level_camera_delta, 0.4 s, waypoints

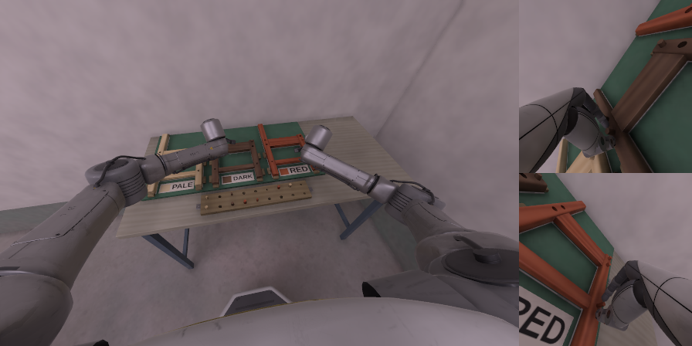R 258 593 623, 31 95 6, -5 -5 100, 8, tips 16 33 134, 17 67 135, 7 49 71, -11 45 63. L -232 593 663, -31 95 4, 6 6 -100, 9, tips 16 -33 134, 16 -68 135, 7 -48 69, -11 -45 63. Base. Camera 638, 0 77 64, 100 0 0

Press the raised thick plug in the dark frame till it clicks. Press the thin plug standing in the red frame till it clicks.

R501486499497499513502t500499500i500503500m499499508r500499507 L499485499498502487501t500501500i500499500m499501510r500501507
